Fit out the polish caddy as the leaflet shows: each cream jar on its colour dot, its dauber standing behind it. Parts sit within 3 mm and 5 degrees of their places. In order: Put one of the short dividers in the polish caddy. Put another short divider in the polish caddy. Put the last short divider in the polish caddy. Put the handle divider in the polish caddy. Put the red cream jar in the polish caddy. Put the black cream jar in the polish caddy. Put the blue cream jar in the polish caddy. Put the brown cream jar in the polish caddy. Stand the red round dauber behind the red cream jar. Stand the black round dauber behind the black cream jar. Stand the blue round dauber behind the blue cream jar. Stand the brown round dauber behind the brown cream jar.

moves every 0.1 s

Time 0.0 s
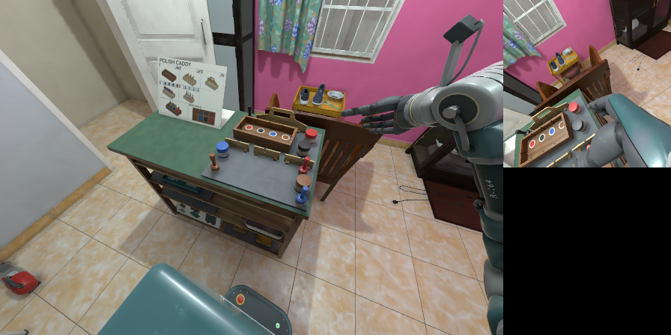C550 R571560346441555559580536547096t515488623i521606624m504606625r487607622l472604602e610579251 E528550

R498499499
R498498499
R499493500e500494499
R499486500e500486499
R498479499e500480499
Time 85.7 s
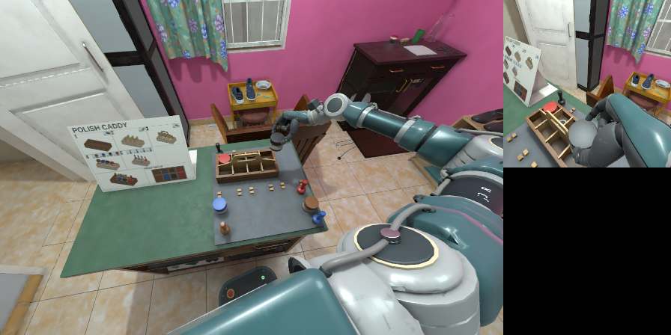C555 R526613367451583472447497585031t515515624i515577625m506545563r490542556l478542551e610562292 E478555

R452486508500482500500
R448493509500483500500
R447498508500483500500
R448502508500482500500
R453508507501482500500
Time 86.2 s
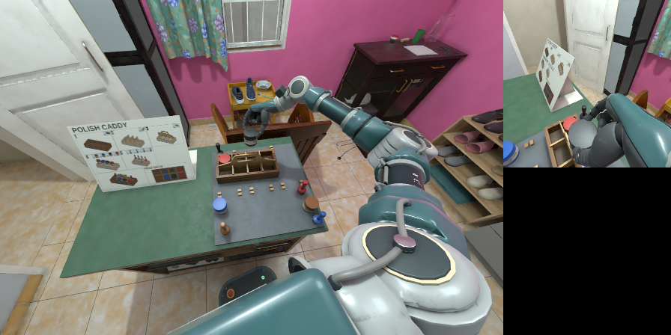C555 R499612372463583457422497562031t515515624i515577625m506545563r490542556l478542551e589576311 E478555

R460517505501483500500
R470527503500483500500e454512521
R480535502500482500500
R488540501501483500500
R494541500501485500500
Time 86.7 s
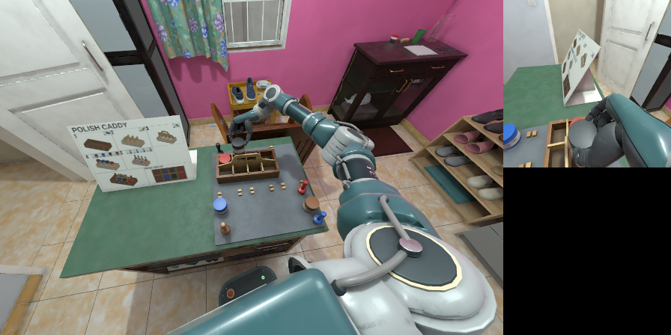C555 R488630373478583448406497534031t515515624i515577625m506545563r490542556l478542551e565584321 E478555

R498534499501489500500
R500521498
R500510498
R500502498
hold
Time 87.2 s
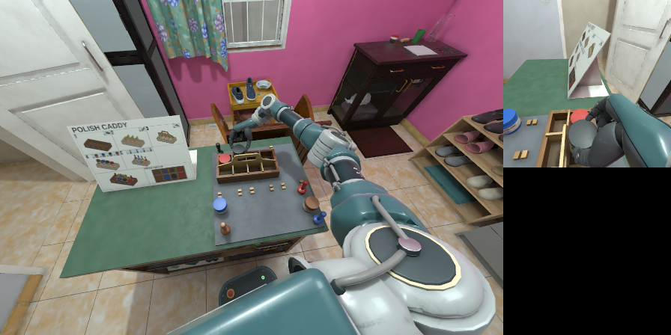C555 R488638373482583447404497528031t515515624i515577625m506545563r490542556l478542551e556587323 E478555

hold
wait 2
R499501497500501499500
R499503496500502499500
R499506497
R499508498
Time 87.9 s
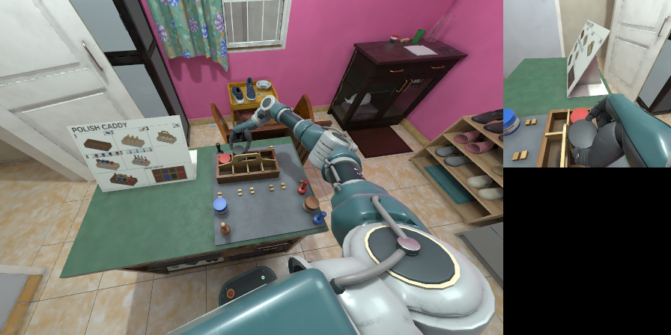C555 R488640373482583447404498529031t515515624i515577625m506545563r490542556l478542551e557588322 E478555

R499512498
R500514498501501500500
R501516498501504500500
R501517498500508500500
R501514497500513500500e516508492
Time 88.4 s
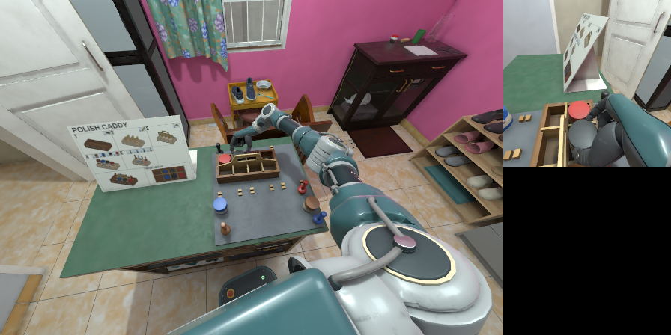C555 R488649373479583449406498535031t515515624i515577625m506545563r490542556l478542551e557592320 E478555

R501509498501517500500e525506489
R502506497501515500500e522505490
R501504497500511500500
R499502498500506500500
hold
